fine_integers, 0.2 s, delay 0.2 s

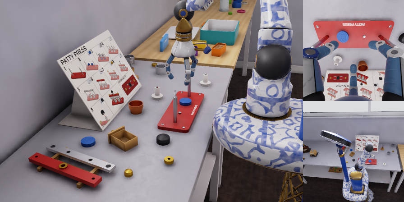R 376 -103 151, 0 0 -100, 50 86 0, 77, tips 0 -46 147, 40 23 147, -40 23 147. Base. Camera 83 1106 669, 30 -84 -45, -95 -32 -3
37582,-10262,15105,8203,30306,-68,7662,0,-4637,14659,4012,2336,14674,-4001,2295,14665,0,0,0

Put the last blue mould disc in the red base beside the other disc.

37518,-3455,18799,8209,30371,14,7707,0,-4655,14661,4031,2360,14678,-4002,2300,14664,1,0,0
